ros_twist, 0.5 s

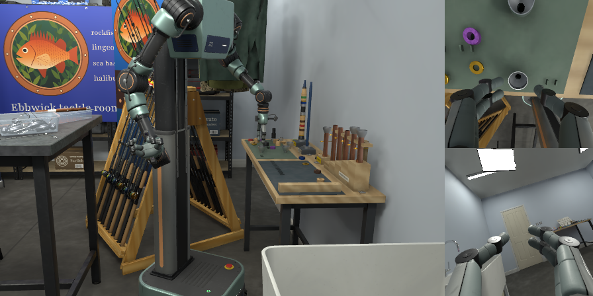R 78 -488 226, 29 -84 45, -86 -44 -27, 31, tips 0 -25 145, 12 23 147, -12 23 147. L 185 454 76, 0 0 -100, 47 -88 0, 50, tips 0 34 145, 12 -33 147, -12 -33 146. Base. Camera 831 -1516 496, -40 89 -22, 91 41 1

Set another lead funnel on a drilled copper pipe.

right_twist: {linear: {x: 0.000, y: 0.000, z: 0.000}, angular: {x: 0.00, y: 0.00, z: 0.00}}
right_gripper: {position: 0.031}
right_thumb: {thumb_x: 0.000, thumb_y: 0.000, thumb_z: 0.000}
right_index: {index_x: 0.000, index_y: 0.000, index_z: 0.000}
right_middle: {middle_x: 0.000, middle_y: 0.000, middle_z: 0.000}
left_twist: {linear: {x: 0.001, y: 0.001, z: -0.058}, angular: {x: 0.00, y: 0.00, z: 0.00}}
left_gripper: {position: 0.050}
left_thumb: {thumb_x: 0.000, thumb_y: 0.000, thumb_z: 0.000}
left_index: {index_x: 0.000, index_y: 0.000, index_z: 0.000}
left_middle: {middle_x: 0.000, middle_y: 0.000, middle_z: 0.000}
cmd_vel: {linear: {x: 0.000, y: 0.000}, angular: {z: 0.000}}
